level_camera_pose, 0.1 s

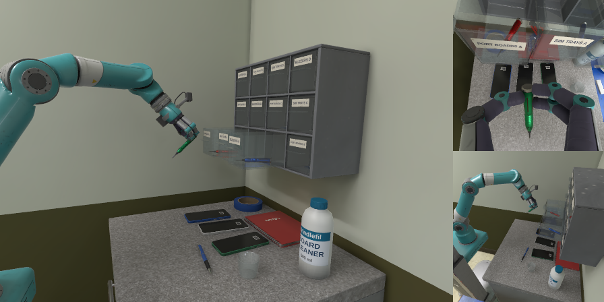R -98 85 795, 65 74 15, 43 -20 -88, 6, tips 0 -11 108, 10 10 109, -10 10 109. Camera 372, 0 15 99, 100 -2 0
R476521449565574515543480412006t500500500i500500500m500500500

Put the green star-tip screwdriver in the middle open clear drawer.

R483510448576563515534481408000t500507496i500493496m500493497
